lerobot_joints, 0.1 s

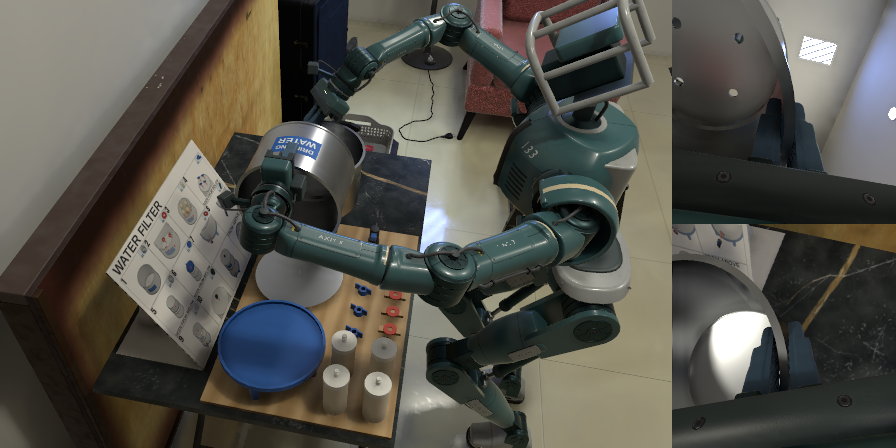R joints 111 33 -107 88 -92 47 30, 624 -89 987, 57 34 -75, 51 -86 -1, 10. L joints 102 46 -91 46 0 91 11, 569 253 1176, 0 -100 0, 0 0 100, 7. Torso joints 295. Base. Camera 347 1115 1836, 11 -72 -69, -98 -19 3
{"right_j1.pos": 110.7, "right_j2.pos": 33.4, "right_j3.pos": -106.8, "right_j4.pos": 88.3, "right_j5.pos": -91.6, "right_j6.pos": 47.5, "right_j7.pos": 29.6, "right_grip.pos": 9, "left_j1.pos": 101.9, "left_j2.pos": 46.2, "left_j3.pos": -90.6, "left_j4.pos": 45.7, "left_j5.pos": 0.4, "left_j6.pos": 90.5, "left_j7.pos": 11.2, "left_grip.pos": 7, "t1.pos": 294.8, "forward.pos": 0.0, "left.pos": 0.0, "turn_left.pos": 0.0}

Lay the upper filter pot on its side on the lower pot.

{"right_j1.pos": 110.6, "right_j2.pos": 33.7, "right_j3.pos": -106.4, "right_j4.pos": 88.4, "right_j5.pos": -90.9, "right_j6.pos": 47.4, "right_j7.pos": 29.4, "right_grip.pos": 0, "left_j1.pos": 101.7, "left_j2.pos": 46.5, "left_j3.pos": -90.4, "left_j4.pos": 46.2, "left_j5.pos": 0.9, "left_j6.pos": 90.2, "left_j7.pos": 11.2, "left_grip.pos": 0, "t1.pos": 295.2, "forward.pos": 0.0, "left.pos": 28.1, "turn_left.pos": -0.1}
